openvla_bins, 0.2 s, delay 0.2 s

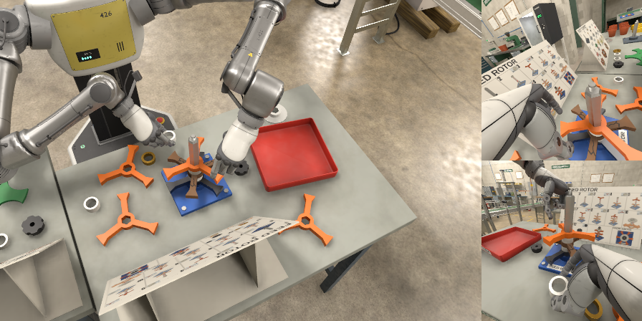R -218 -69 1151, 43 27 86, 48 75 -47, 22, tips 14 23 134, 18 73 135, 7 48 68, -11 47 60. L -58 7 1000, -32 43 84, 31 -79 53, 38, tips 13 -14 134, 16 -88 135, 6 -47 80, -11 -44 71. Base. Camera 997, 6 -56 -83

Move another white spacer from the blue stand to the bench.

127 133 136 128 128 128 16 128 128 128 128 128 128 128 128 128 128 128 128 115 126 133 134 122 152 94 128 128 128 128 128 128 128 128 128 128 128 128 128 128 128
